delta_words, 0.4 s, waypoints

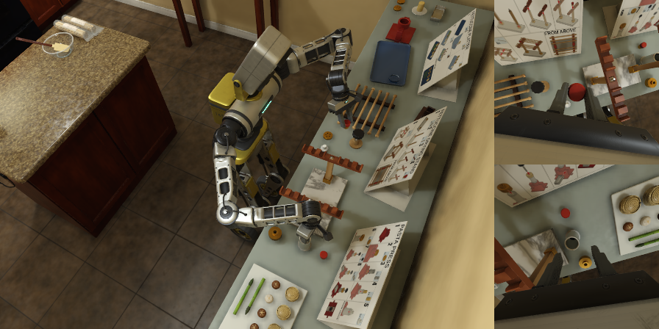R 105 1360 525, -1 100 0, -58 0 -81, 55. L 296 1248 965, 24 91 -35, -83 0 -56, 31. Base. Camera 1572, -8 84 53, 100 10 0

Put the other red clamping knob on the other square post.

R left 1 near 1 tipaway 0 L up 1 near 1 close 31 B500500511
